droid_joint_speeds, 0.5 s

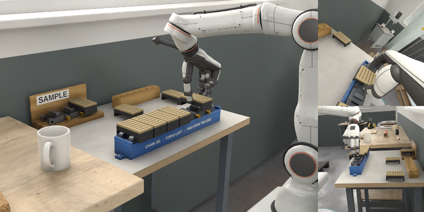R joints -6 -1 102 -69 104 69, 519 -85 118, 0 0 -100, 0 -100 0, 53, tips 22 30 176, 34 104 178, 9 104 178, -14 61 80, -31 60 72. Torso joints 310. Base. Camera -295 1050 538, 63 -71 -32, -75 -66 2

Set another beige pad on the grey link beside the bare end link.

[0.01, 0.04, 0.05, 0.05, -0.07, 0.08, 0.72, 0.000, 0.000, 0.000, 0.000, 0.000, 0.000, 0.000, 0.000, 0.000, 0.000, 0.000, 0.000, 0.000, 0.000, 0.000, 0.000, 0.000, 0.000, 0.000]
